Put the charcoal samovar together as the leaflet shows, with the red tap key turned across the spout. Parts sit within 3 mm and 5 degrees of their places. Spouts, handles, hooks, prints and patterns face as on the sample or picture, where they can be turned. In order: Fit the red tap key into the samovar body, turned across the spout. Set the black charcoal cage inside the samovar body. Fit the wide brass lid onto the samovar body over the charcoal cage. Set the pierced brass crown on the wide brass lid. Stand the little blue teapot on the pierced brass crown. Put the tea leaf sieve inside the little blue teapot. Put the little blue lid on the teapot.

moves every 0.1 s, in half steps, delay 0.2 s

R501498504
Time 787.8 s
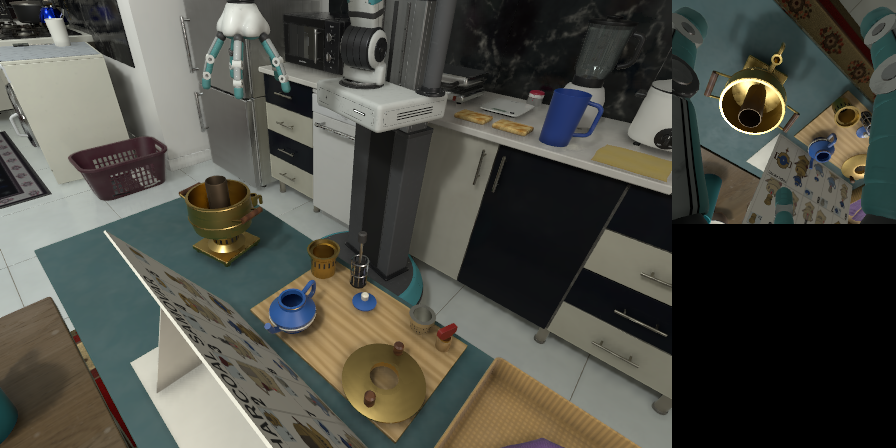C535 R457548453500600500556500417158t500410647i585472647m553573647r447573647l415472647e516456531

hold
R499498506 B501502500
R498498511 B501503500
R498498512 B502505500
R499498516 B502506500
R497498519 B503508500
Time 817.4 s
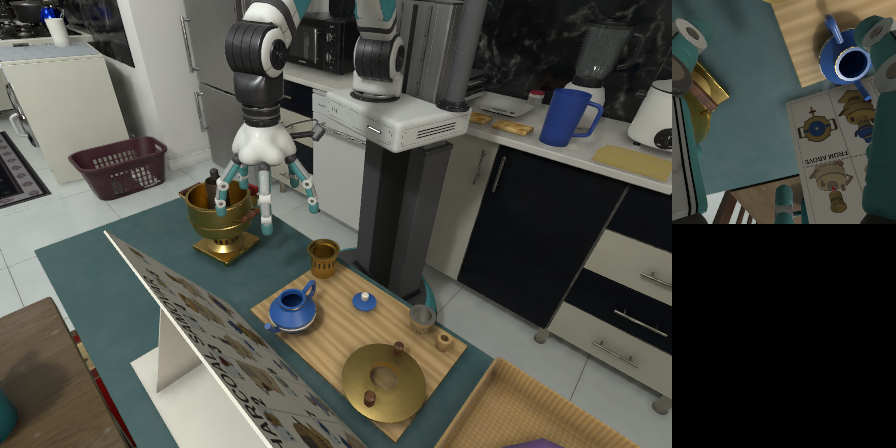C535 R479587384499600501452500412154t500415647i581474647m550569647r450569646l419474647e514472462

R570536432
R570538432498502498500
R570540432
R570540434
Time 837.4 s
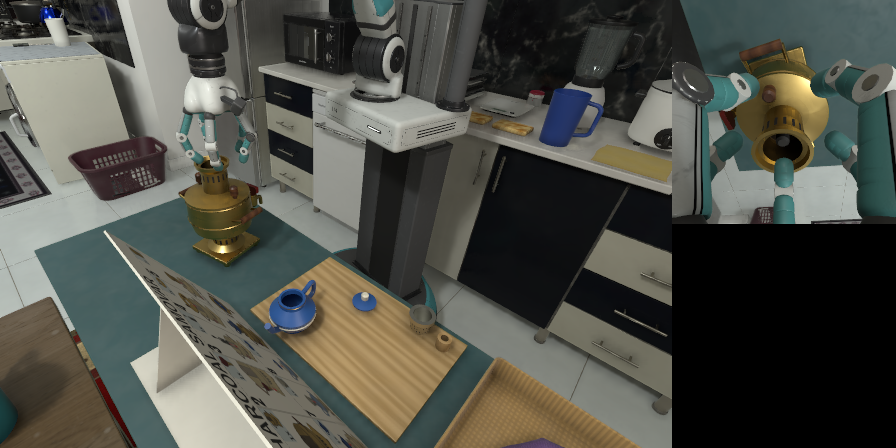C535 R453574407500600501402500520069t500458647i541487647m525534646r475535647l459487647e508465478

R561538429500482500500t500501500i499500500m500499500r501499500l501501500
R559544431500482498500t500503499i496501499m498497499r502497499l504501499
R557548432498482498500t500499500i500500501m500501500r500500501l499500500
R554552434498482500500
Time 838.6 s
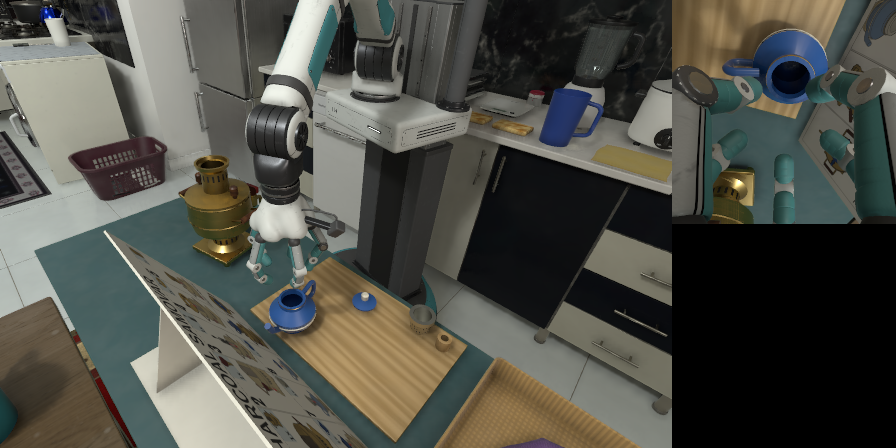C535 R485611366500600501402500480064t500460647i538488646m523532647r477532647l462488647e512489445

R504524497498494500500
R502512502
hold
hold
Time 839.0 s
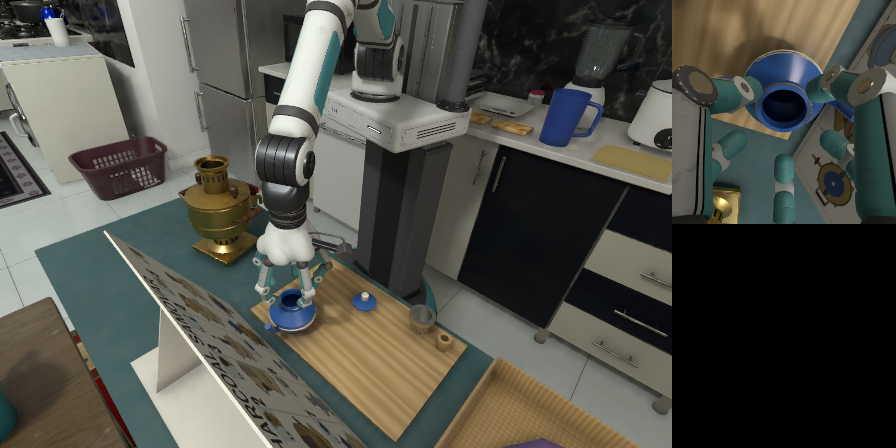C535 R487617364500600500403500476064t500460647i538488646m523532647r477532647l462488647e512492442

hold
R498508502
R498518502
R500524502
R500522502t500502500i499500501m499498500r502497500l502501500
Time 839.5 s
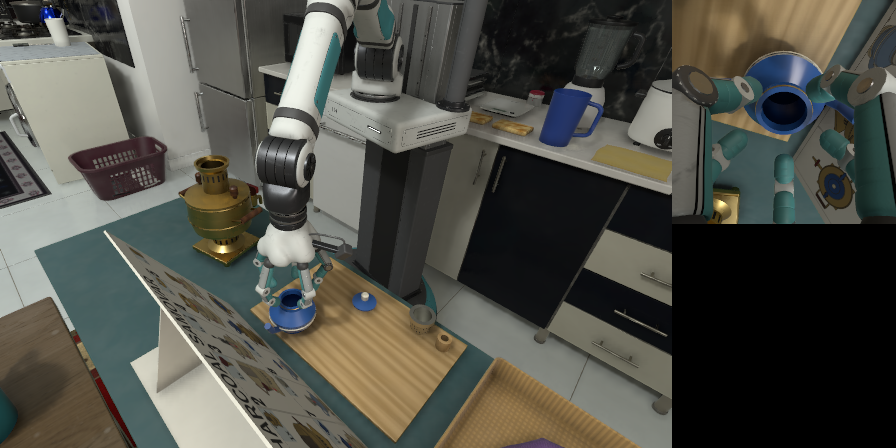C535 R486619364500600500403500476064t500460647i538488646m523532647r477532647l462488647e511494441

R501518504500500500500t500506500i496501501m497495500r504495500l506502500
R501512504t500509500i493503501m495493500l509503500
R500506502t500505500i490503500m497496500r504495500l506502500
Rt500506500i494502500m497496500r504495500l506502500
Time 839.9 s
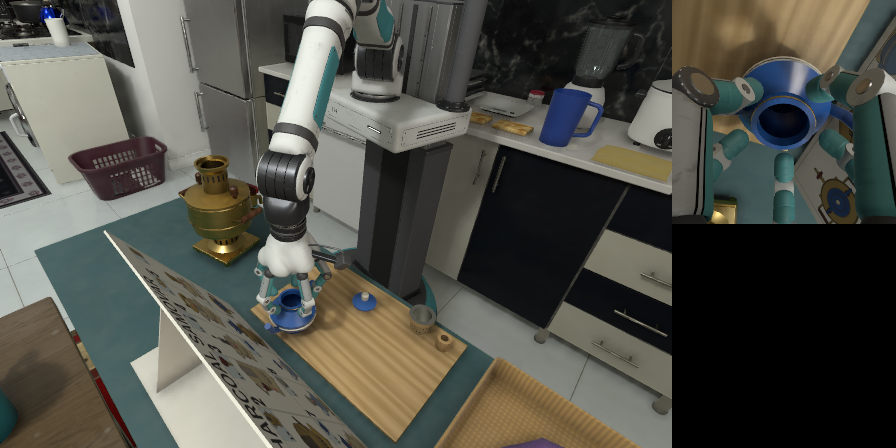C535 R486624365500600500403500476057t500464647i536488647m521529647r479529647l465489647e511496440

Rt500501499i498501499m499499499r501498499l502501499
Rt500506498i491503496m494492497r505492496l510503496
R501496504t500512495i483506492m490486493r510486492l517505492
R500490502t500515493i478507489m487482490r513482489l522507489
R500482502l521507490
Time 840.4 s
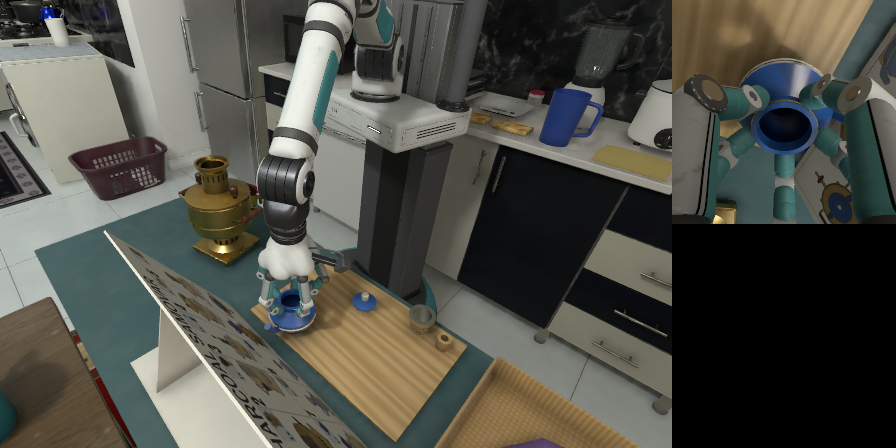C535 R486624364500600500403500476047t500469646i530490647m519526646r482526647l470490647e511496440

R501470504500504500500r512483490
R499458506500510500500i480507490
R492444512500520500500
R485434521500528500500
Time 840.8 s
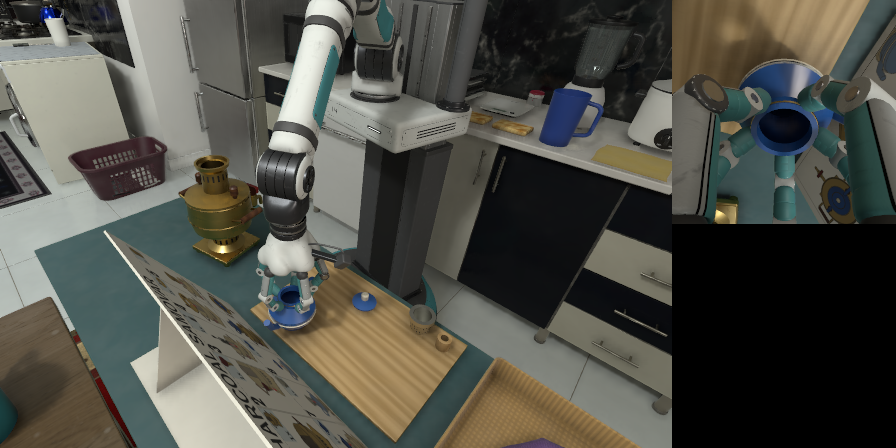C535 R486620365500600500402500478045t500470646i529490646m518525646r482525646l471490646e511493442

R479428530500532500500
R474424537500534500500
R468424542500536500500
R467428544500536500500
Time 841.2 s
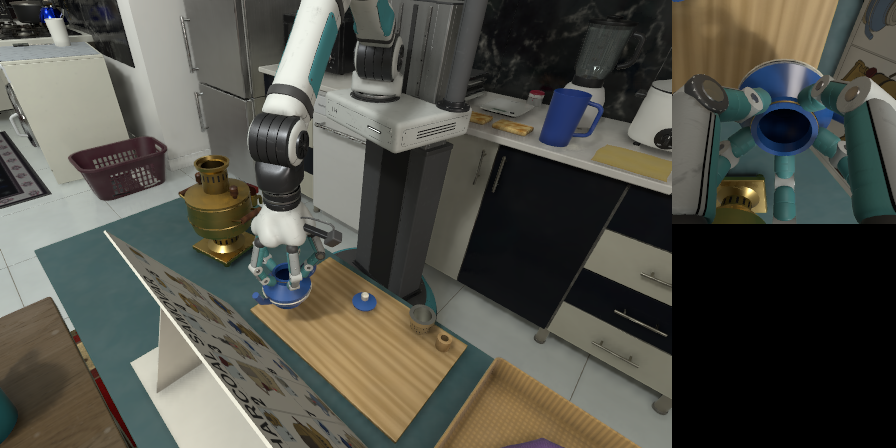C535 R483606369500600500400500499045t500470646i529490646m518525646r482525646l471490646e511483450

R465432546500538500500
R464434549500536500500
R462436551502536500500
R462438551502536500500
